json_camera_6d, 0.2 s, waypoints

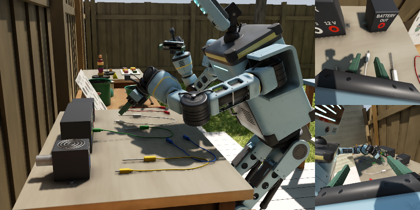R 72 -303 1696, -19 31 -93, -98 -11 16, 110. L -150 25 1399, -65 69 33, 23 -24 94, 40. Base. Camera 1281, 0 -97 -25
{"right": {"position": [0.072, -0.303, 1.696], "rotation": [0.049, -0.945, -0.323, -0.980, -0.107, 0.165], "gripper": 0.110}, "left": {"position": [-0.150, 0.025, 1.399], "rotation": [-0.726, -0.688, 0.008, 0.234, -0.237, 0.943], "gripper": 0.040}, "base": [0.000, 0.000, 0.000]}

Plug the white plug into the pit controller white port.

{"right": {"position": [0.072, -0.303, 1.695], "rotation": [0.049, -0.945, -0.323, -0.980, -0.107, 0.165], "gripper": 0.110}, "left": {"position": [-0.148, 0.024, 1.405], "rotation": [-0.726, -0.688, 0.007, 0.235, -0.239, 0.942], "gripper": 0.040}, "base": [0.000, 0.000, 0.000]}
